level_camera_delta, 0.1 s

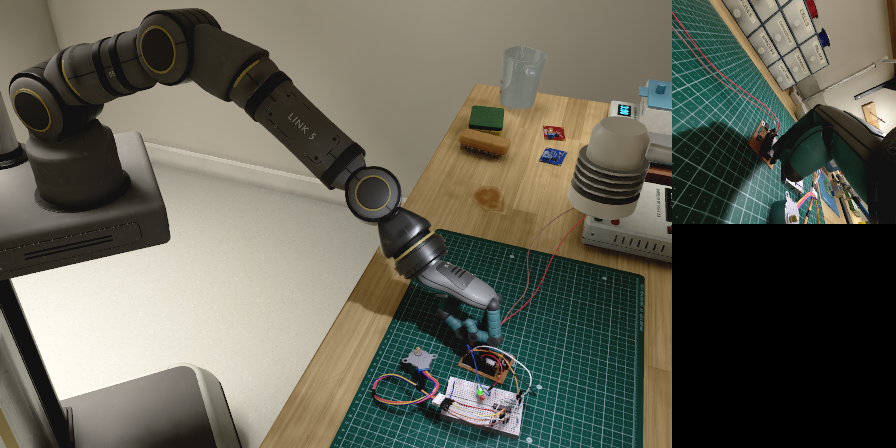R 165 534 502, 14 94 -32, 82 -29 -49, 0, tips 18 37 68, 14 40 105, 5 37 63. Camera 559, 0 58 82, 100 0 0

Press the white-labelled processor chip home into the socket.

R500504500500500500500t500500500i499502501m500500500
